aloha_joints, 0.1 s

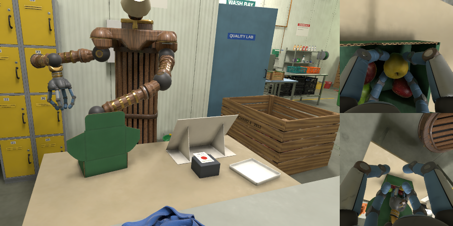R joints 89 81 -90 135 85 -85 -53, 489 -373 268, 13 17 -98, -16 98 15, 49, tips 0 -35 179, 35 0 179, 0 34 179, -35 0 179. L joints 4 77 -106 62 97 -84 45, 658 -59 48, -29 12 -95, -93 21 31, 56, tips 0 34 178, 36 -1 178, 0 -41 179, -40 -1 178. Torso joints 378. Base. Camera 1857 249 682, -96 2 -29, 1 100 5
[0.061, 1.342, -1.850, 1.083, 1.688, -1.475, 0.793, 0.28, 0.000, 0.034, 0.178, 0.036, -0.001, 0.178, 0.000, -0.041, 0.179, -0.040, -0.001, 0.178, 1.548, 1.405, -1.566, 2.348, 1.481, -1.478, -0.931, 0.25, 0.000, -0.035, 0.179, 0.035, 0.000, 0.179, 0.000, 0.034, 0.179, -0.035, 0.000, 0.179, 0.378, 0.000, 0.000, 0.000]

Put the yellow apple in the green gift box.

[0.061, 1.339, -1.852, 1.082, 1.686, -1.472, 0.791, 0.21, 0.001, 0.023, 0.174, 0.022, -0.002, 0.173, -0.001, -0.024, 0.172, -0.024, -0.001, 0.172, 1.542, 1.405, -1.566, 2.343, 1.483, -1.479, -0.938, 0.25, 0.000, -0.034, 0.179, 0.035, 0.000, 0.179, 0.000, 0.034, 0.178, -0.035, 0.000, 0.179, 0.378, 0.000, 0.000, 0.000]
